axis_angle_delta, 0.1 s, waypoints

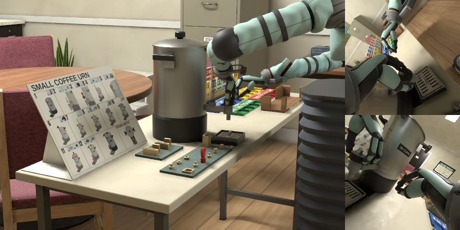R 452 -94 132, 38 38 -84, 86 18 48, 0, tips 12 40 103, 21 40 101, 2 41 102. L 430 45 145, 1 3 -100, -20 98 3, 39, tips 13 -14 105, 20 -65 105, 5 -65 106. Base. Camera -286 1744 548, 47 -85 -24, -88 -48 0

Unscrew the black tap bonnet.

right position: 0.0 0.0 0.0; rotation: 0.26 0.96 0.04 0.2; thumb: -0.1 -0.5 0.1; index: 0.0 0.0 0.0; middle: -0.1 0.1 0.1
left position: 0.0 -0.3 0.2; rotation: -0.06 0.05 -1.00 14.3; gripper: 3.1; thumb: 0.0 -0.4 0.0; index: 0.0 0.4 0.0; middle: 0.0 0.2 0.0
base: 0.0 0.0 0.1
